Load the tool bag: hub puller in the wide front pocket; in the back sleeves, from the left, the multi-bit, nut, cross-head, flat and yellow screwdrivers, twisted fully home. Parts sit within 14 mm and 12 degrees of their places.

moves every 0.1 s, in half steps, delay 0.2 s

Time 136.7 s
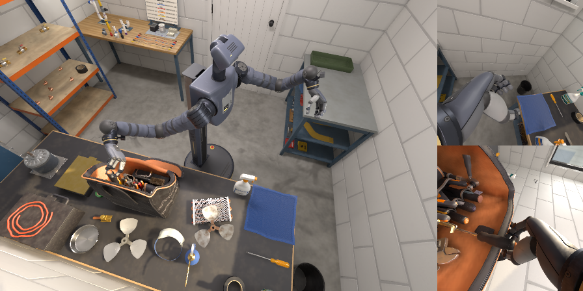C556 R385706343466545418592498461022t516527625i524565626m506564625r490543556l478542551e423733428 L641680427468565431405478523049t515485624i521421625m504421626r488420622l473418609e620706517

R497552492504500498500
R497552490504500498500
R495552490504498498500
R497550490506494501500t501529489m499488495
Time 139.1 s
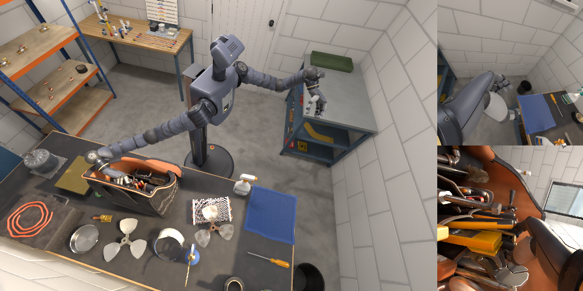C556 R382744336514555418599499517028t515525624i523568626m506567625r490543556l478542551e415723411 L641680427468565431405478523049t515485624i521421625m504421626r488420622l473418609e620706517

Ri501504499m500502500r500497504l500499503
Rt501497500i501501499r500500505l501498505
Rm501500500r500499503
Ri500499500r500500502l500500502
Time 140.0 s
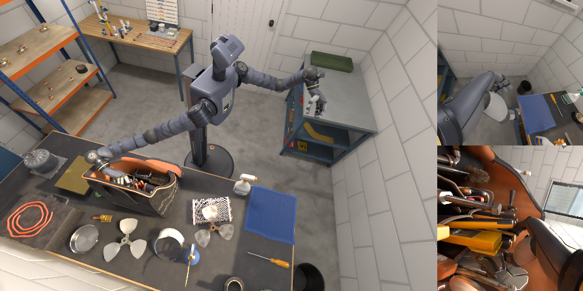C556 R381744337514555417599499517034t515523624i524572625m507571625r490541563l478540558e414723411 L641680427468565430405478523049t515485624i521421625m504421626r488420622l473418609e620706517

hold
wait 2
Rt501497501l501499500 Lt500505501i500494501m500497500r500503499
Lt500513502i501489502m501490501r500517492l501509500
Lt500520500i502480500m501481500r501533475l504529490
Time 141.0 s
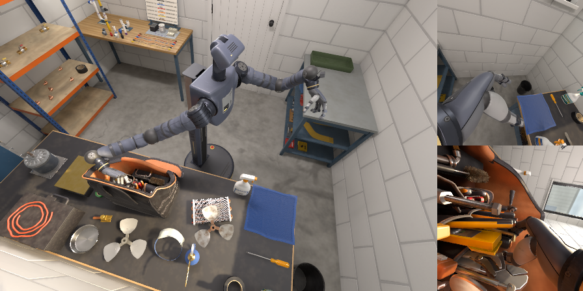C556 R381744337514555417599499517034t515523625i524571625m507571625r490541566l479539559e414723411 L641680427468565430405478523096t515510624i523397625m506396626r490459579l478462577e620706517

Li500498500m500499500
Li500499500r500500496l501500497
hold
R506492503 L501504510t500489501i500511501m500507500
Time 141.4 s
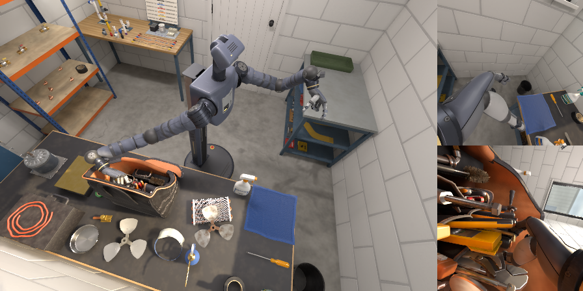C556 R381744337514555417599499517034t515522625i524571625m507571625r490541566l479539559e414723411 L641680427468565430405478523096t515512623i524394624m506394625r490460569l479461561e620706517

R521468514502500500500e501504536 L509516539496502498500t500484501i500516501m500512500
R542442528502502502500t500500499e507514559 L516530572492502497500t500486501i500514501m500512500
R567422538504504504500t499501499 L521546602490502497500t500488500i500512500m500512500
R587418538503506506500t499502499 L524556617488500495500t500488500i500511500m500512500
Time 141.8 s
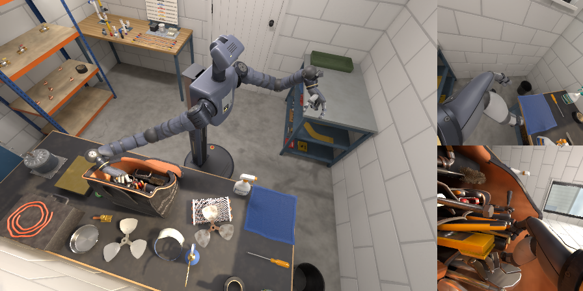C556 R386738339513556418599500516036t516520625i524571625m507571625r490541566l479539559e415725418 L642684434469563429405480524075t515498624i524409625m506405625r490460567l479461560e618711525

R602426527505508508500t499501500 L518566614489498493500t500494500i500504500m500512500
R607440517509508511500 L507572601489494489500t500496500i500504500m500505500e410558607
R606452509509506511500 L497574584489488487500t500501500i500501500e400582564
R602462503507504509500t500496500i500504500m500505500e514516505 L490580573489482487500t500494500i500504500m500502500r500499499l500500499e387602524
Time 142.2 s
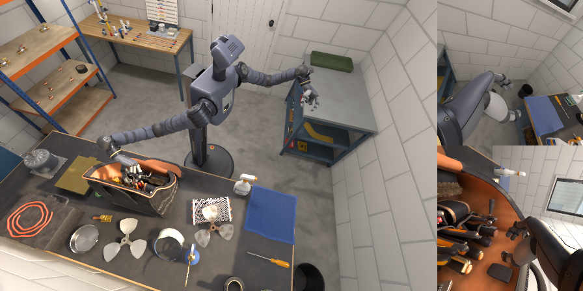C556 R407722346504561421599507510034t515522624i524571625m507571625r490541566l479539559e420730430 L647697459474558423404488524055t515488625i524418626m506418625r490460567l479461560e602723550

R606466499509504509500t500492500i500508500m500509500e509512493 L484594565489476485500t500499500i500501500l500500499e366604514
R615466496509504511500 L479606560489470483500t500493499i500504499m500504499e344596511
R619468492509500511500 L475612560493466483500t500501500i500500499m500501500l500500501e330582497
R621466491509494509500 L473612558497464484500i500499500e327564483
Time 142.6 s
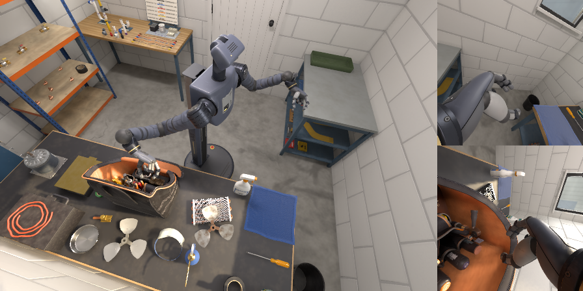C556 R430714346495566425599514506048t515516624i524578625m507579625r490541566l479539559e422731430 L644716474495553415400502507048t515484624i524422625m506420625r490459566l479461559e574744555

R619462488510486505500 L480596548501468488500
R616456486510478503500 L489574537505476492500t500501500
R610446483508466499500 L496544522506488497500
R604436485505454492500e492466365 L501518508502496500500
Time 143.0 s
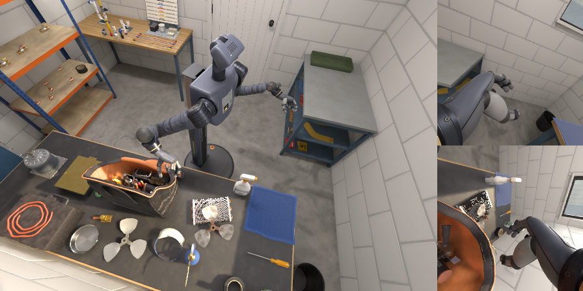C556 R456706344498571430597519516050t515514624i524579625m507580625r490541566l479539559e414723418 L641736485520552417402512484050t515486625i524421625m506420625r490459566l479461560e543753552

R587430490503446486500e512476363 L502504500
R573430488502440482500e516470385
R561434489500438480500
R555438493500440480500
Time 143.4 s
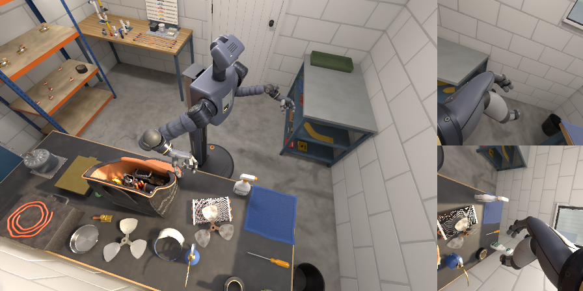C556 R477691342530572438584510553050t515514624i524579625m507580625r490541566l479539559e414715391 L641739486521553418402512482050t515486624i524421625m506420625r490459566l479461560e541754551

R557444495498440480500
R565452496498440480500
R584472499496444482500e529472438
R604492505495452486500e527470448
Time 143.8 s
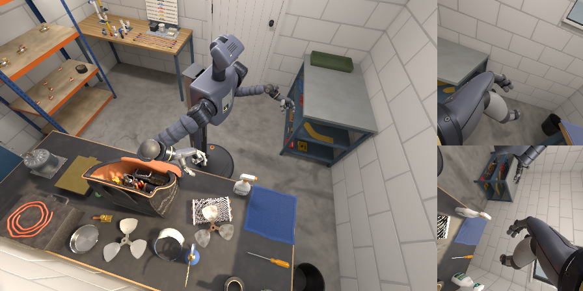C556 R492679342565564460552500585050t515514624i524579625m507580625r490541566l479539559e421709372 L641739486521553418402512482050t515486624i524421625m506420625r490459566l479461560e542754551

R613518512495468492500e530482454
R615540516492482495500e529494464
R611554518492492499500
R603560519494498503500
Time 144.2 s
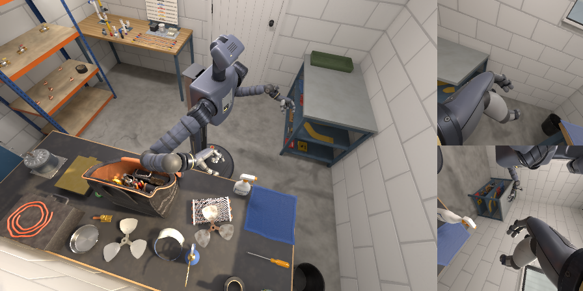C556 R516681344578558477528501596050t515514624i524579625m507580625r490541566l479539559e427704362 L641739486521553418402512482050t515486624i524421625m506420625r490459566l479461560e542754551

R585556517496502504500
R565546514496504502500
R537528509
R512510503
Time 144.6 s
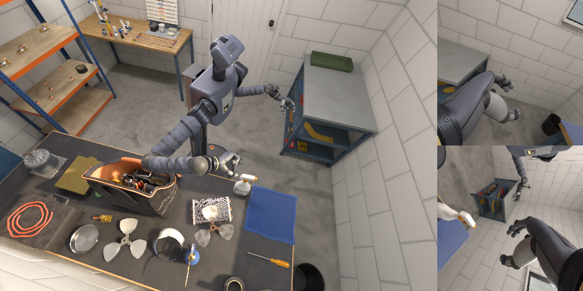C556 R535693348577559475527505596050t515514624i524579625m507580625r490541566l479539559e430700357 L641739486521553418402512482050t515486624i524421625m506420625r490459566l479461560e542754551

hold
hold
hold
B500500508
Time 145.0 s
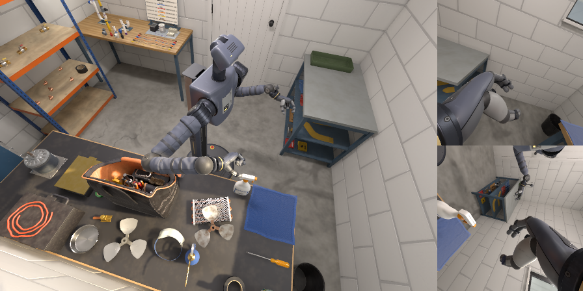C556 R537694348577559474528505596050t515514624i524579625m507580625r490541566l479539559e431700357 L641739486521553418402512482050t515486624i524421625m506420625r490459566l479461560e542754551

B500500524
R502500502 L500500502 B500500542
R504500502 B500500555
L502502504 B500500560
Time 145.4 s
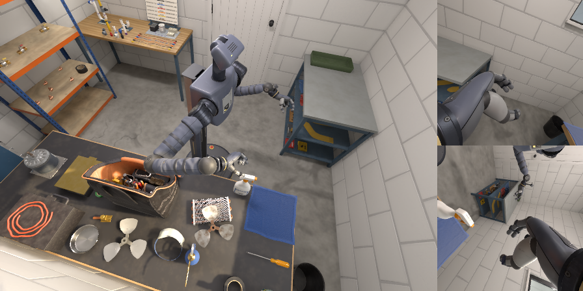C556 R545694351578559479522505597050t515514624i524579625m507580625r490541566l479539559e438700353 L640739495527553420404512476050t515486624i524421625m506420625r490459566l479461560e536754554

B500500558
B500500548
B500500532
L498498498 B500500513
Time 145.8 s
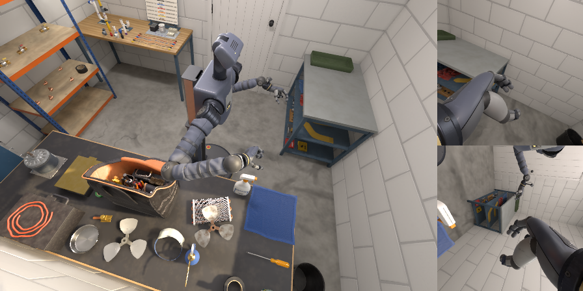C556 R566694361581559493505506600050t515514624i524579625m507580625r490541566l479539559e460700344 L634739520540553425409512460050t515486624i524421625m506420625r490459566l479461560e522754559

R496500498 L500498496 B504500501
B511500498
B519500499
L506504499 B526500500
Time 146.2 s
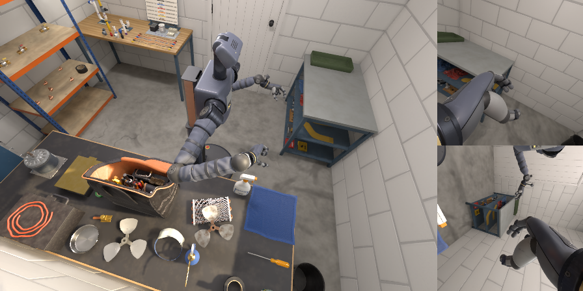C556 R569694362581559495503506600050t515514624i524579625m507580625r490541566l479539559e465700343 L634738522542553426410512458050t515486624i524421625m506420625r490459566l479461560e522754559

B533500500
B540500500
B547500500
B552500501
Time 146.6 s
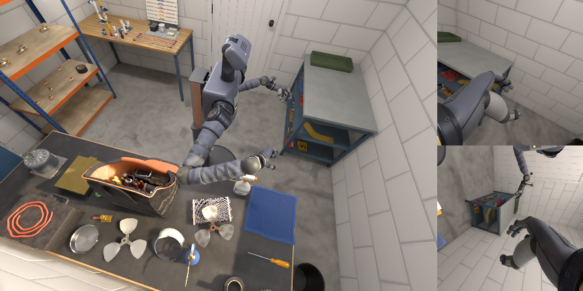C556 R583694358581559495503506600050t515514624i524579625m507580625r490541566l479539559e478700339 L648739518542553426410512458050t515486624i524421625m506420625r490459566l479461560e536754555

B557500501
B561500500
B565500500
B567500500
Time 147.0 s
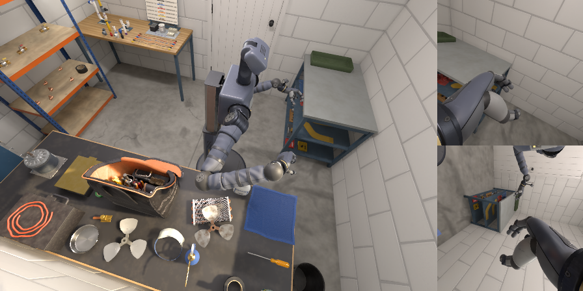C556 R607694351581559495503506600050t515514624i524579625m507580625r490541566l479539559e502700333 L672739512542553426410512458050t515486624i524421625m506420625r490459566l479461560e559754549

B569500500
B571500500
B571500500
B570500500
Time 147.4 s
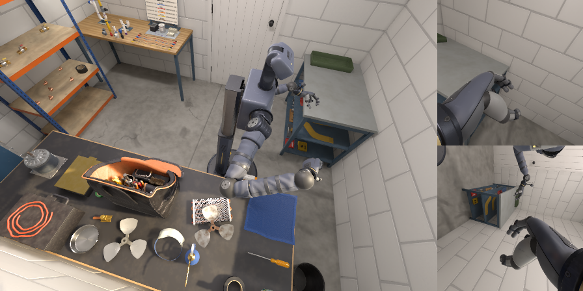C556 R636694343581559495503506600050t515514624i524579625m507580625r490541566l479539559e531700324 L701739503542553426410512458050t515486624i524421625m506420625r490459566l479461560e588754541

B569500500
B567500501
B563500501
B559500500
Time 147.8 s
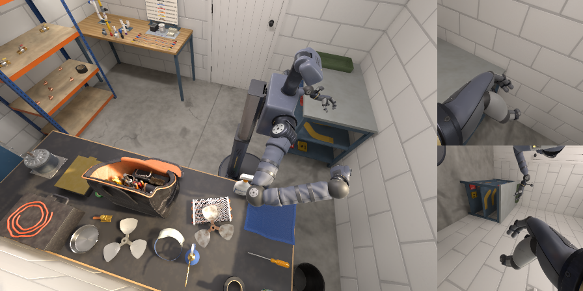C556 R666694335581559495502506600050t515514624i524579625m507580625r490541566l479539559e561700316 L731739495542553426410512458050t515486624i524421625m506420625r490459566l479461560e618754533

B555500500
B550500500
B544500500
B537500500
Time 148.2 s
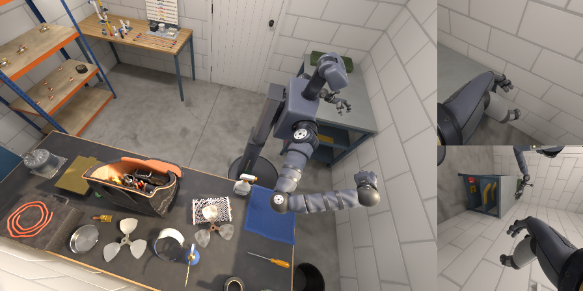C556 R689695329581559495502505600050t515514624i524579625m507580625r490541566l479539559e584700310 L754739489542553426410512458050t515486624i524421625m506420625r490459566l479461560e641754526

B530500500
B523500500
B515500500
B507500500
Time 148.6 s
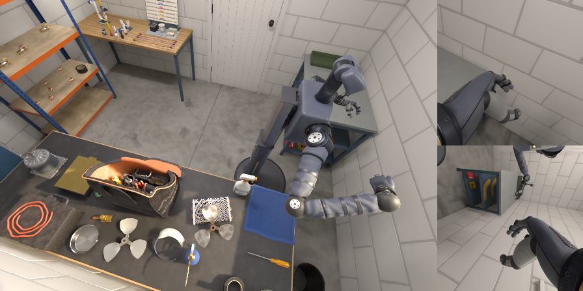C556 R703695325581559495502505600050t515514624i524579625m507580625r490541566l479539559e598700306 L768739485542553426410512458050t515486624i524421625m506420625r490459566l479461560e655754522

R496498502 B502500499
B500500496
B500500491
B500500485
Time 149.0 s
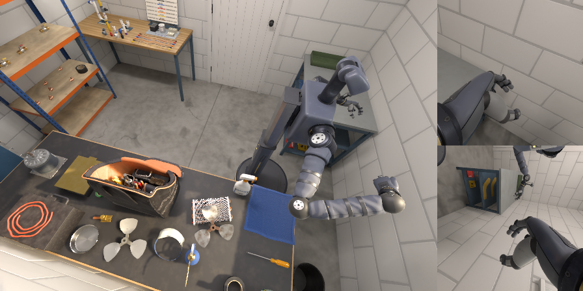C556 R704694324581559495503506600050t515514624i524579625m507580625r490541566l479539559e599700306 L769739484541553426410512458050t515486624i524421625m506420625r490459566l479461560e657754522

B500500480
B500500476
B500500473
R498500500 B500500469
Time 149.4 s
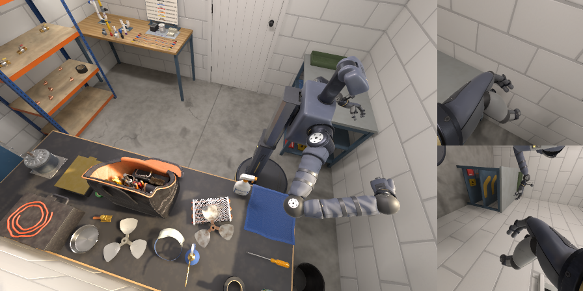C556 R698694321580559490508506599050t515514624i524579625m507580625r490541566l479539559e592700308 L772739477537553424408512463050t515486624i524421625m506420625r490459566l479461560e661754521

R498500500 L500500498 B500500464
B500500459
B500500456
B500500452
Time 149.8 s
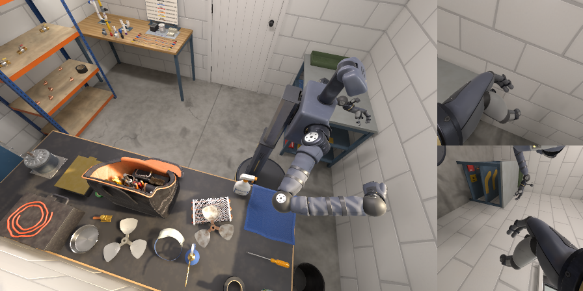C556 R685694315579559481519506598050t515514624i524579625m507580625r490541566l479539559e578700313 L776739462529553420404512473050t515486624i524421625m506420625r490459566l479461560e670754517

L500500500 B500500448
B500500444
B500500441
B500500438
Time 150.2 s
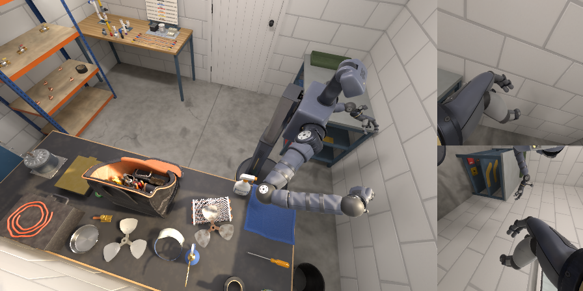C556 R665694308575559469534506594050t515514624i524579625m507580625r490541566l479539559e560700324 L778739439516553417401512489050t515486624i524421625m506420625r490459566l479461560e683754510

R498500500 B500500435
B500500432
B500500429
B500500427
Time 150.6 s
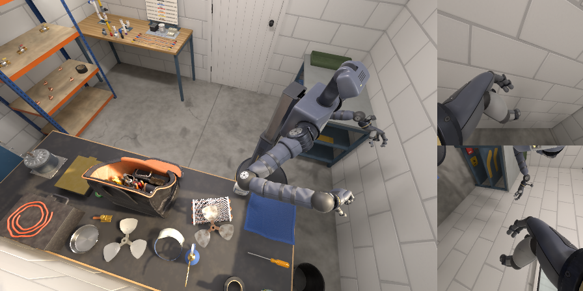C556 R639694305567559455552505585050t515514624i524579625m507580625r490541566l479539559e539700341 L776739411499553415401512508050t515486624i524421625m506420625r490459566l479461560e697754499

L500500498 B500500424
B500500422
B500500420
B500500419
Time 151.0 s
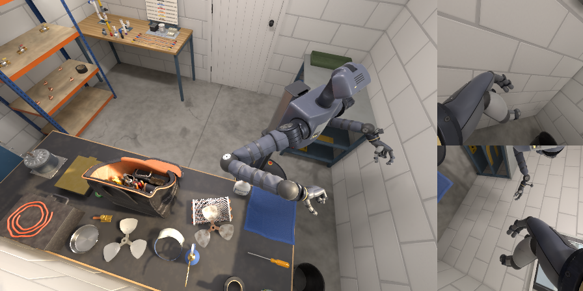C556 R609694307555559441570505571050t515514624i524579625m507580625r490541566l479539559e520700365 L766739379480553418406512531050t515486624i524421625m506420625r490459566l479461560e710754483

B500500417
B500500415
B500500414
B500500414
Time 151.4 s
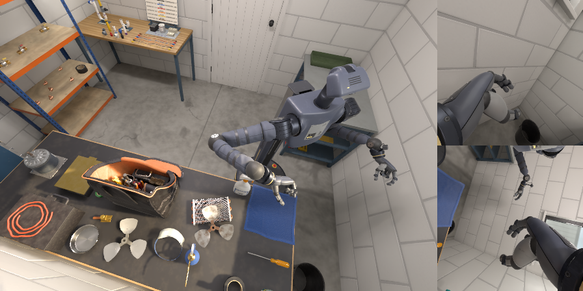C556 R578694318539559429586505551050t515514624i524579625m507580625r490541566l479539559e506700396 L748739347460553425416512553050t515486624i524421625m506420625r490459566l479461560e719754463

B500500414
B500500413
B500500413
B500500413
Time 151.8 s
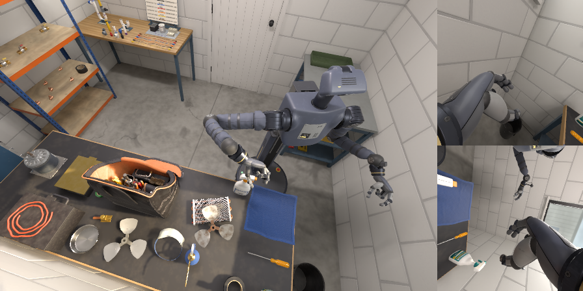C556 R549694337519559421596505527050t515514624i524579625m507580625r490541566l479539559e500700431 L721739321442553438433512573050t515486624i524421625m506420625r490459566l479461560e723754440

B500500414
B500500415
B500500416
B500500417
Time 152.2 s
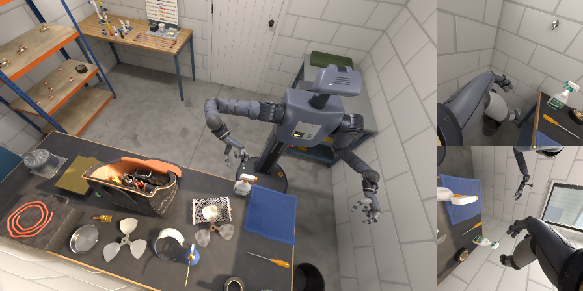C556 R526694362498559419600505501050t515514624i524579625m507580625r490541566l479539559e504700466 L688739302428553456455512588050t515486624i524421625m506420625r490459566l479461560e721754417

B500500418
B500500420
B500500422
B500500425
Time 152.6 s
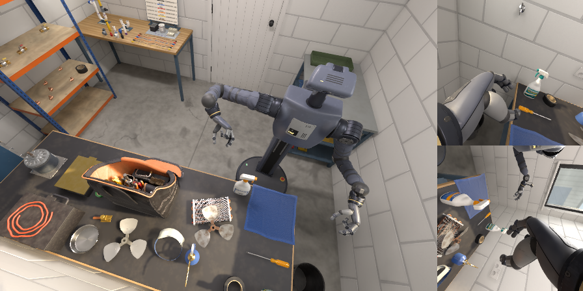C556 R511694392478559422597505476050t515514624i524579625m507580625r490541566l479539559e515700498 L653739293419553475478512597050t515486624i524421625m506420625r490459566l479461560e714754396

B500500427
B500500430
B500500432
B500500436
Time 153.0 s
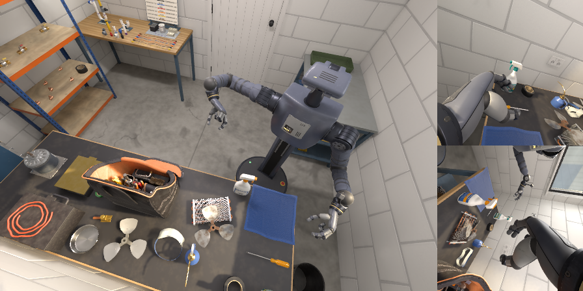C556 R505694420461559429589505455050t515514624i524579625m507580625r490541566l479539559e532700523 L621739293416553494500512599050t515486624i524421625m506420625r490459566l479461560e703754379

L502500500 B500500439
B500500442
B500500445
B500500449
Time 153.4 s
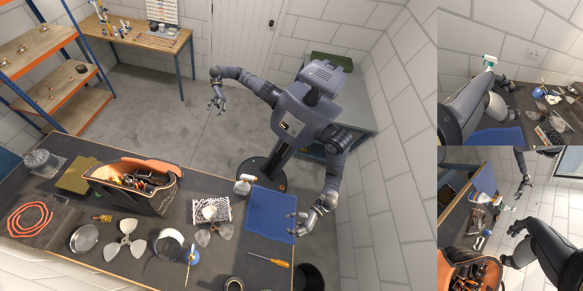C556 R504694445448559438579505439050t515514624i524579625m507580625r490541566l479539559e551700541 L595739298416553510519512598050t515486624i524421625m506420625r490459566l479461560e691754367

B500500453
B500500457
B500500461
R500500498 L502500500 B500500465
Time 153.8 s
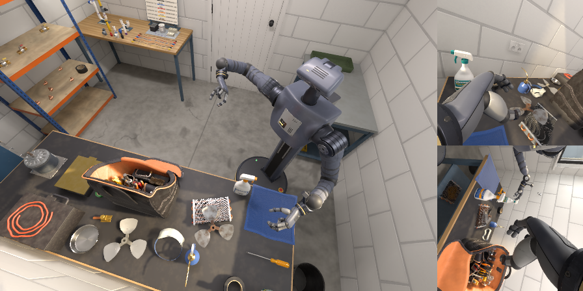C556 R507694464440559446569505428050t515514624i524579625m507580625r490541566l479539559e567700552 L575739305418553522533512594050t515486624i524421625m506420625r490459566l479461560e681754360

B500500469
B500500474
B500500478
L500500498 B500500483
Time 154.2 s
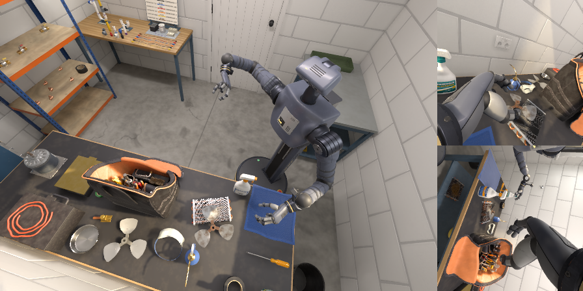C556 R510694476435559452562505422050t515514624i524579625m507580625r490541566l479539559e579700558 L563739312421553530542512590050t515486624i524421625m506420625r490459566l479461560e673754356

R498500498 L502500498 B500500487
B500500492
hold
hold
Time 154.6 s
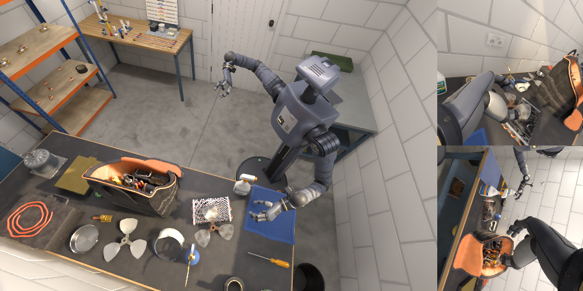C556 R512695481433559455559506419050t515514624i524579625m507580625r490541566l479539559e583700560 L558739315422553533545512588050t515486624i524421625m506420625r490459566l479461560e670754354

hold
L522514478499498494500
L544528454497496488500
L564542433497496484500
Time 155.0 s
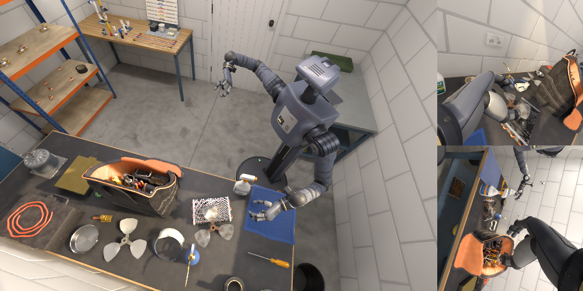C556 R512695481433559455559505419050t515514624i524579625m507580625r490541566l479539559e584700560 L559740313423555532545512588050t515486624i524421625m506420625r490459566l479461560e672753354

L573550420498494480500
L576558416498494478500
L571564418500494480500
L569568418501494486500
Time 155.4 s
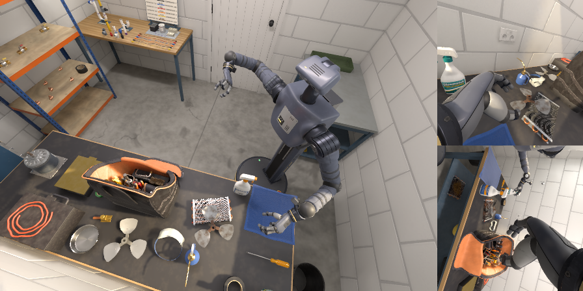C556 R512694481433559455559506419050t515514624i524579625m507580625r490541566l479539559e583700560 L575751296430566528543507590050t515486624i524421625m506420625r490459566l479461560e683745349

R500500502 L571568418503492490500
L580554417503492492500
L588536415503490494500
L596526416501490494500
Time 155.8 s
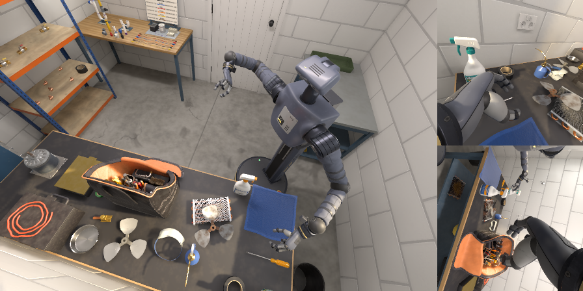C556 R512694481433559455559505419050t515514624i524579625m507580625r490541566l479539559e584700560 L591765278435571527539501592050t515486624i524421625m506420625r490459566l479461560e688740345

L595522418499490494500
L593532422499490492500
L585552425499490492500
L560580439499492494500
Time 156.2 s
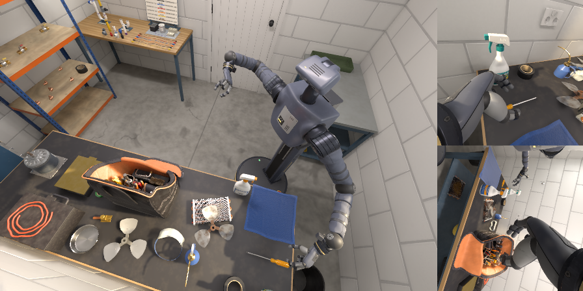C556 R512694482433559455559505419050t515514624i524579625m507580625r490541566l479539559e584700560 L612771260436574522532500595050t515486624i524421625m506420625r490459566l479461560e690736342

L532600459498494496500
L508596481498496496500
L492576495
L492542501498498498500
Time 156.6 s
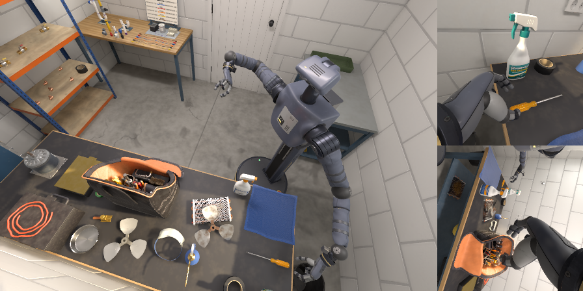C556 R512694481433559455559506419050t515514624i524579625m507580625r490541566l479539559e584700560 L621790250438576519528499596050t515486624i524421625m506420625r490459566l479461560e682740339

hold
hold
hold
L490522505
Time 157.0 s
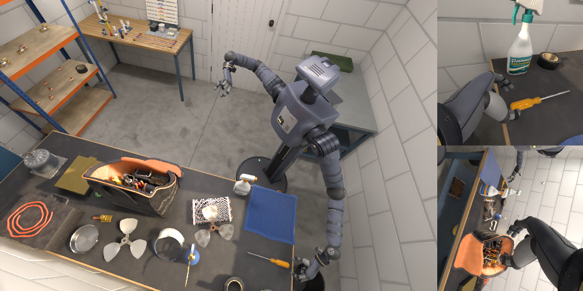C556 R512694482433559455559506419050t515514624i524579625m507580625r490541566l479539559e584700560 L620796250438576518527500596050t515486624i524421625m506420625r490459566l479461560e679742339

L481546508t500499500
L479554510t500494500i500502500m500503500l500500499
L481548508t500498500m500502500
L486540505t500494499i500504500m500503499
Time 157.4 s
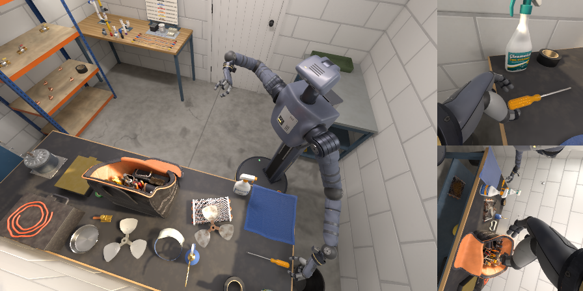C556 R512694481433559455559506419050t515514624i524579625m507580625r490541566l479539559e584700560 L617804252438576518527500596048t515484625i524421625m506421625r490459566l478461560e674745339

L492530503t500501500i500501500m500501500l501500500
L496516502t500502500
L498506500m500499500
hold
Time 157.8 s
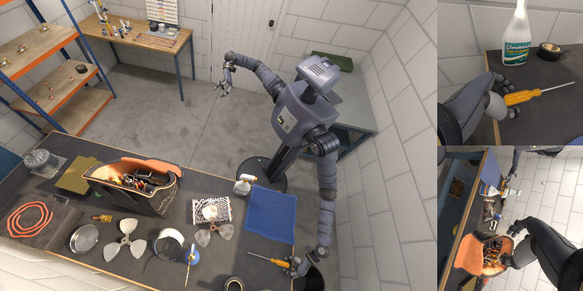C556 R512694481433559455559506419050t515514624i524579625m507580625r490541566l479539559e584700560 L614810252438576518527500596044t515482624i524423625m506424625r490459566l479461559e670747339

Lt500496500i500504500m500503501
Lt500495500i500505500m500504501
L500502500500502500500t500495500i500505500
L500502502t500496500i500505500m500505500
